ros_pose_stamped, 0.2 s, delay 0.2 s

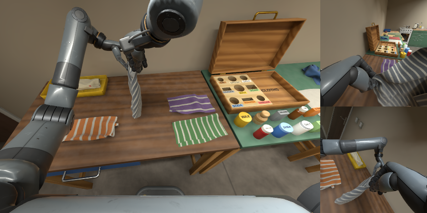R 452 71 1191, 12 9 -99, 77 61 15, 0, tips 16 45 124, 24 56 126, 6 48 125, -13 47 121. L 616 142 1086, -45 -38 -81, -64 77 -1, 0, tips 15 -39 124, 24 -51 125, 6 -49 125, -13 -47 121. Base. Head 0 52. Camera 126 0 1416, 62 0 -79, 0 -100 0
right_pose: {position: {x: 0.4517, y: 0.0708, z: 1.1914}, orientation: {x: 0.434, y: 0.898, z: 0.067, w: 0.035}}
right_gripper: {position: 0.0000}
right_thumb: {thumb_x: 0.0156, thumb_y: 0.0451, thumb_z: 0.1240}
right_index: {index_x: 0.0242, index_y: 0.0559, index_z: 0.1263}
right_middle: {middle_x: 0.0056, middle_y: 0.0484, middle_z: 0.1255}
right_ring: {ring_x: -0.0126, ring_y: 0.0472, ring_z: 0.1212}
left_pose: {position: {x: 0.6161, y: 0.1419, z: 1.0856}, orientation: {x: 0.319, y: -0.895, z: 0.110, w: 0.291}}
left_gripper: {position: 0.0000}
left_thumb: {thumb_x: 0.0150, thumb_y: -0.0386, thumb_z: 0.1238}
left_index: {index_x: 0.0238, index_y: -0.0506, index_z: 0.1250}
left_middle: {middle_x: 0.0056, middle_y: -0.0493, middle_z: 0.1254}
left_ring: {ring_x: -0.0126, ring_y: -0.0473, ring_z: 0.1212}
base: {forward: 0.0000, left: 0.0000, turn_left: 0.000}
head: {pan: 0.002, tilt: 0.907}

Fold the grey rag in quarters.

right_pose: {position: {x: 0.4510, y: 0.0880, z: 1.1752}, orientation: {x: 0.458, y: 0.882, z: 0.094, w: 0.055}}
right_thumb: {thumb_x: 0.0214, thumb_y: 0.0761, thumb_z: 0.1101}
right_index: {index_x: 0.0221, index_y: 0.0348, index_z: 0.1171}
right_middle: {middle_x: 0.0056, middle_y: 0.0393, middle_z: 0.1203}
right_ring: {ring_x: -0.0130, ring_y: 0.0471, ring_z: 0.1212}
left_pose: {position: {x: 0.6335, y: 0.1583, z: 1.1076}, orientation: {x: 0.284, y: -0.927, z: 0.075, w: 0.234}}
left_thumb: {thumb_x: 0.0205, thumb_y: -0.0687, thumb_z: 0.1103}
left_index: {index_x: 0.0219, index_y: -0.0316, index_z: 0.1162}
left_middle: {middle_x: 0.0056, middle_y: -0.0386, middle_z: 0.1195}
left_ring: {ring_x: -0.0131, ring_y: -0.0480, ring_z: 0.1212}
base: {forward: 0.0001, left: 0.0000, turn_left: 0.000}
head: {pan: 0.004, tilt: 0.906}
